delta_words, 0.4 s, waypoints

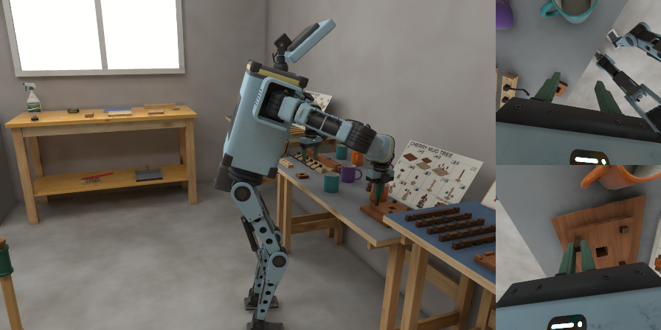R 574 620 1541, 0 100 1, 95 0 30, 11. L 329 559 1917, 0 100 0, -83 0 -55, 66. Base. Camera 706, 0 29 96, 100 0 0

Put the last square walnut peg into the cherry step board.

R down 6 ccw 1 close 11 L near 1 tipaway 0 B500500500
